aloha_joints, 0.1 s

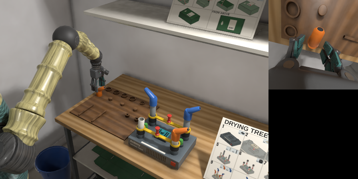R joints 124 -14 17 72 -9 -52 118, 862 91 77, 0 0 -100, -100 3 0, 62. Torso joints 594. Camera -210 -933 988, 70 47 -54, 56 -83 0
[2.172, -0.248, 0.305, 1.256, -0.149, -0.909, 2.065, 0.55, 0.594]

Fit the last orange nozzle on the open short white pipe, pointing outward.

[2.142, -0.258, 0.291, 1.258, -0.147, -0.872, 2.065, 0.55, 0.594]
